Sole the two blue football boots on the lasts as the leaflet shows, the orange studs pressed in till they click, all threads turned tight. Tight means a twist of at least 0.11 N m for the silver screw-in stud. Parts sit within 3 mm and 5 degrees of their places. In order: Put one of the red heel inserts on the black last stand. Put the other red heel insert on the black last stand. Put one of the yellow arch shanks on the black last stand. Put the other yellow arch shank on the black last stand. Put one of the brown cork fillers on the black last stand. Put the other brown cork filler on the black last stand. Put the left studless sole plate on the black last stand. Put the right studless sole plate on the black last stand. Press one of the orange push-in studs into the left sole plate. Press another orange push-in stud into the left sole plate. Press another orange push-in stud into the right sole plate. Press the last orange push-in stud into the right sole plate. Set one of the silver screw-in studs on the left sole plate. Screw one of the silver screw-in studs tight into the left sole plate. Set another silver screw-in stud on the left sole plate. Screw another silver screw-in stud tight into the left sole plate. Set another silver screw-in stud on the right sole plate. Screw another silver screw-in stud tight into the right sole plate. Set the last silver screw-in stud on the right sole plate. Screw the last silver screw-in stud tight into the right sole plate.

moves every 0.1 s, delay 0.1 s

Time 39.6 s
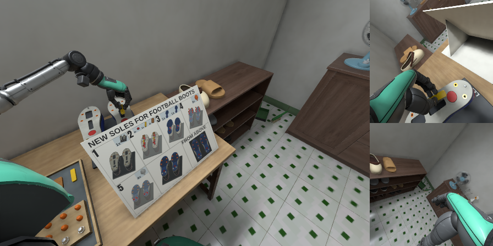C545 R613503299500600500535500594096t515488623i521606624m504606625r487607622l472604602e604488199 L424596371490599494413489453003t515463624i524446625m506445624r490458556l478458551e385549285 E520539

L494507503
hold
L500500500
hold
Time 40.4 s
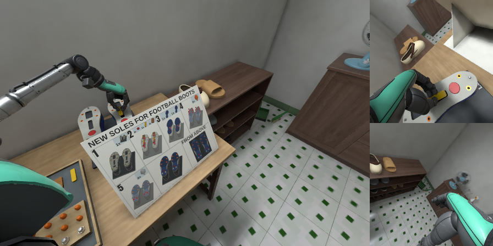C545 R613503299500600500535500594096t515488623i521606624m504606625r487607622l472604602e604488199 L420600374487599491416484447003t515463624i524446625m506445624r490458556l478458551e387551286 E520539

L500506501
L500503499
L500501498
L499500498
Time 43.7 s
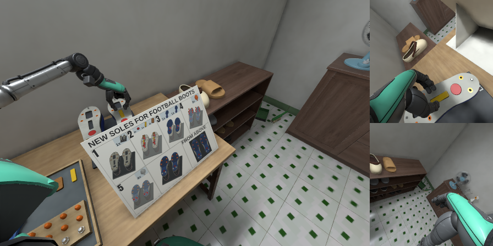C545 R613503299500600500535500594096t515488623i521606624m504606625r487607622l472604602e604488199 L421598374487599491418484445024t515473625i523434626m506433625r490460566l479461560e386544287 E520539

hold
Le500493501
Le500490502
L499499500
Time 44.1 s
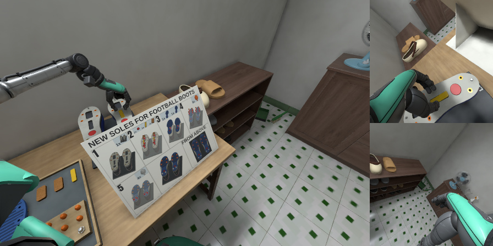C545 R613503299500600500535500594096t515488623i521606624m504606625r487607622l472604602e604489199 L421598374487599491418484445024t515473625i523434626m506433625r490460566l479461560e386541287 E520539

hold
hold
hold
L493500489500499499500
L485499477
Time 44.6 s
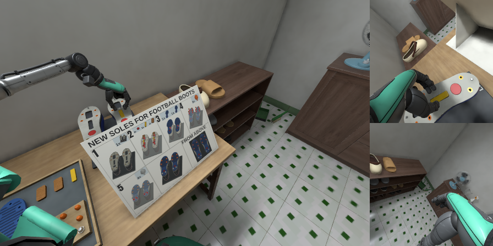C545 R613503299500600500535500594096t515488623i521606624m504606625r487607622l472604602e604488199 L420598374487599491418484444024t515473625i523434626m506433625r490460566l479461560e385539287 E520539

L476498466501499498500
L471498458502499497500
L468499454502499497500
L468499453502499497500e483492450
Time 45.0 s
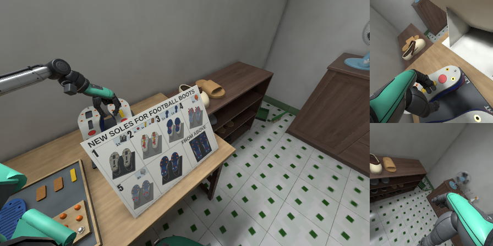C545 R613503299500600500535500594096t515488623i521606624m504606625r487607622l472604602e604488199 L411598361490599493419487443024t515473625i523434626m506433625r490460566l479461560e377536272 E520539

L469499454e488495450
L469499454501499497500e492496450
L468499454501499497500e496495450
L467500454501499497500e499497452
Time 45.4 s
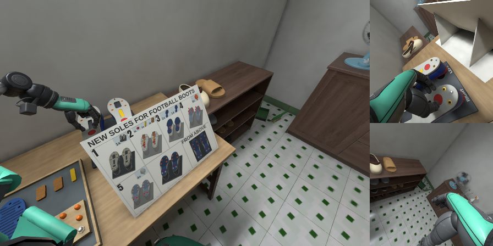C545 R613503299500600500535501594096t515488623i521606624m504606625r487607622l472604602e604488199 L398597341493600496419492441024t515473625i523434626m506433625r490460566l479461560e371533250 E520539

L469510455501500497500
L472519459501500497500
L476532465501499498500
L481541473
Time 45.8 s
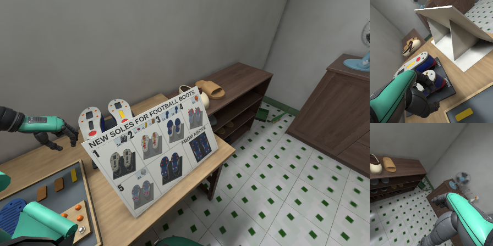C545 R613504299500600500535500594096t515488623i521606624m504606625r487607622l472604602e604489199 L385602323497600498420497441024t515473625i523434626m506433625r490460566l479461560e372533232 E520539

L486547481
L490547486500500499500
L494538492
L498526497
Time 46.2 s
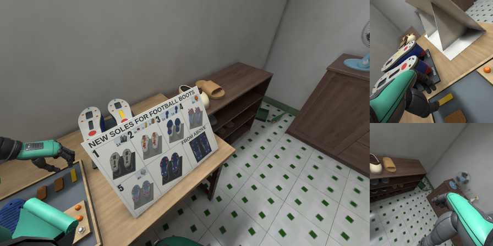C545 R613504299500600500535500594096t515488623i521606624m504606625r487607622l472604602e604489199 L379621313499600499420498440024t515473625i523434626m506433625r490460566l479461560e372537228 E520539

L500513499
hold
hold
hold
